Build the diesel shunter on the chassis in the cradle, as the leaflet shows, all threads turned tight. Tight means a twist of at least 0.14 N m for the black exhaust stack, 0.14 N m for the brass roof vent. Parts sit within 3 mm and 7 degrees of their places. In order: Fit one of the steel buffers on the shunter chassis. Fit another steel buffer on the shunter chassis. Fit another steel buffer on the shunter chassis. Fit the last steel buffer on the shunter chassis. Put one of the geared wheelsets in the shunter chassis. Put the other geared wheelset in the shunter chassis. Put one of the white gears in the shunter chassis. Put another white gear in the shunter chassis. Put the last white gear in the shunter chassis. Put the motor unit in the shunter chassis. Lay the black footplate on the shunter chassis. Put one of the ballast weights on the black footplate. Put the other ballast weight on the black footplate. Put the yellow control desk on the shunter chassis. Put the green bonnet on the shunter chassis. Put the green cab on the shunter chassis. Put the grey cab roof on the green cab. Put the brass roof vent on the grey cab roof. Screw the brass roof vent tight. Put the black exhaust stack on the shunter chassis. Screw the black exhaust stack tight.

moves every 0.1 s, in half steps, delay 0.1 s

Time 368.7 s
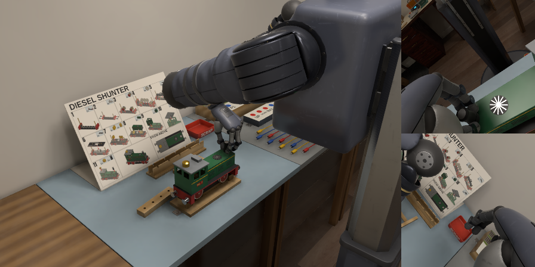C528 R547610567500600500407500537078t515500624i524593626m507593626r490540566l479539559e650558560 L522660523500600500420500560012t515467624i525440625m506440626r490457556l478459551e487590469

L502492500498426498500t500503500i499497500m500497500
L502494498498412498500t500504500i499496500m500496500e434516430
L500496498500410498500t500506500i499494500m500494500r500502504l500500503
L502500496500412498500t500504500r500501504l500501503
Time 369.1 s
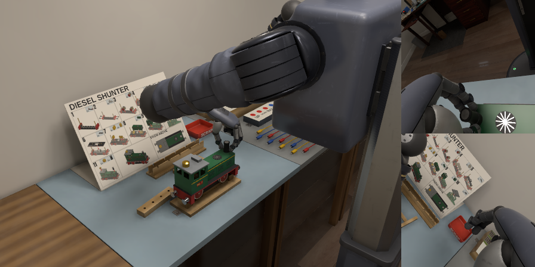C528 R547610567500600500407500537078t515500624i524593626m507593626r490540566l479539559e650558560 L522659523502600500400502502022t515472624i524435626m506435626r490458557l478459552e474593455

L502502496500418498500m500497499r500502507l501502506
L502500498500424498500
L502500500500430500500r500500504l500500503e473496459
L502500500500432500500r500500502l500500502
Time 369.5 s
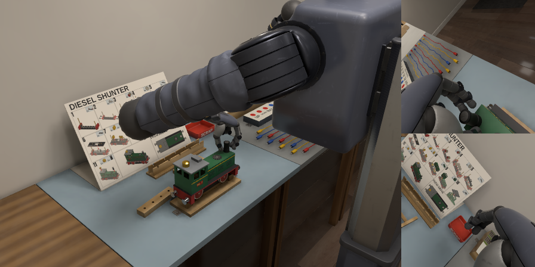C528 R547610567500600500407500537078t515500624i524593626m507593626r490540566l479539559e650558559 L522659523502600501416502446027t515474624i524432626m506432625r490459563l478460557e466595442

L498500502500434500500r500500502
L498500502500434500500
L496500502500434500500l501500501
L496500500500434500500r500500501
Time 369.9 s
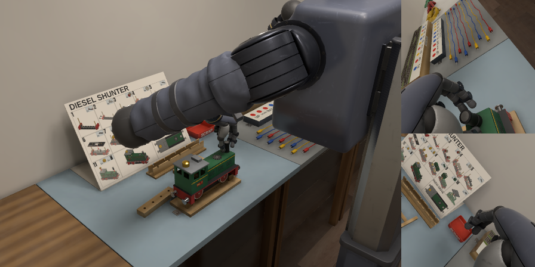C528 R547610567500600500407500537078t515500624i524593626m507593626r490540566l479539559e650558560 L522659523501600502452502412027t515474624i524432626m506432625r490459565l478461559e466599436

L496500500500432500500
L498500500500426500500
L502500498498418500500
L502502496498414502500t500497500i500505499m500504500
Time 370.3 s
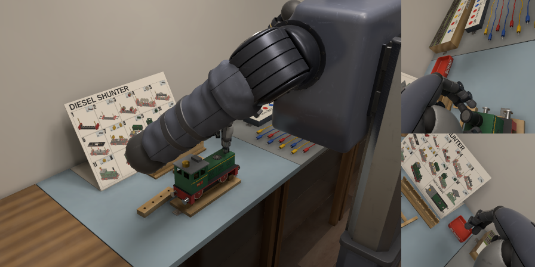C528 R546610567500600500407500537078t515500624i524593626m507593626r490540566l479539559e650558560 L522659523501600502507502400027t515474624i524432626m506432625r490459566l479461559e476612431

L502504498498420502500t500496500i500506499e570548518
L504506500498432502500i500505500m500504500
L502508500496452502500t500497500i500504500m500504500
L502508500496472502500t500497500i500504500m500504500
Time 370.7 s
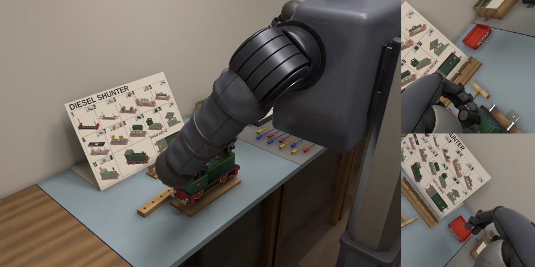C528 R547610567500600500407500537078t515500624i524593626m507593626r490540566l479539559e650558560 L522660523501600501554500416018t515470624i524438625m506437625r490459566l479461559e490621434

L500504500498488502500t500497500i500505500m500504500
L500502500t500497500i500504500m500502500
L500502500500506500500t501500500i500499500m501500500
L500502498500514500500t501495499i499501499m500502499r500500499
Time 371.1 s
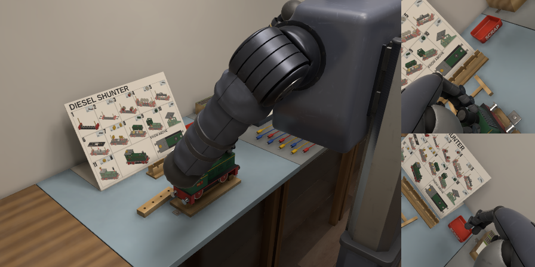C528 R547610567500600500407500537078t515500624i524593626m507593626r490540566l479539559e650558560 L522660523500600500557500418014t515469624i524441626m506439625r490459566l479461559e491621435

L500500498500530500500t501490497i499503498m500504498r500500497l500500497
L498498498500550500500t501488496i499506498m500506497e447474484
L496496500502574500500r500500497l501500497
L496494502502590498500t499489497i499507498m500506498r500500497l501499498
